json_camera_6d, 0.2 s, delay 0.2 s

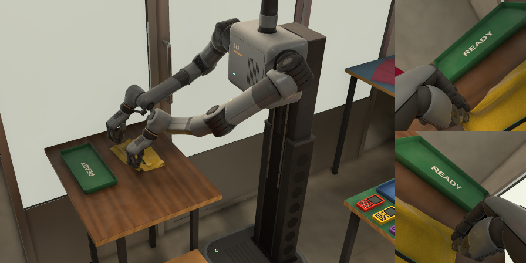R -350 38 2082, -1 84 54, -87 26 -41, 0, tips 16 42 123, 24 53 125, 6 50 124, -13 41 63. L -252 133 1936, -1 84 54, 87 -26 42, 0, tips 15 -38 124, 24 -49 124, 6 -50 124, -14 -43 57. Base. Camera 1187, 1 -85 -53
{"right": {"position": [-0.350, 0.038, 2.082], "rotation": [0.486, 0.477, -0.732, -0.874, 0.256, -0.413], "gripper": 0.000, "thumb": [0.016, 0.042, 0.123], "index": [0.024, 0.053, 0.125], "middle": [0.006, 0.050, 0.124], "ring": [-0.013, 0.041, 0.063]}, "left": {"position": [-0.252, 0.133, 1.936], "rotation": [-0.497, -0.473, 0.728, 0.868, -0.257, 0.425], "gripper": 0.000, "thumb": [0.015, -0.038, 0.124], "index": [0.024, -0.049, 0.124], "middle": [0.006, -0.050, 0.124], "ring": [-0.014, -0.043, 0.057]}, "base": [0.000, 0.000, 0.000]}

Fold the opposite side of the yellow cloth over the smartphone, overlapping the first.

{"right": {"position": [-0.358, 0.038, 2.076], "rotation": [0.486, 0.477, -0.732, -0.874, 0.256, -0.413], "gripper": 0.023, "thumb": [0.016, 0.024, 0.123], "index": [0.025, 0.069, 0.126], "middle": [0.006, 0.067, 0.125], "ring": [-0.013, 0.040, 0.067]}, "left": {"position": [-0.252, 0.133, 1.936], "rotation": [-0.497, -0.473, 0.727, 0.868, -0.257, 0.425], "gripper": 0.000, "thumb": [0.021, -0.068, 0.112], "index": [0.023, -0.036, 0.118], "middle": [0.006, -0.038, 0.117], "ring": [-0.013, -0.042, 0.057]}, "base": [0.000, 0.000, 0.000]}
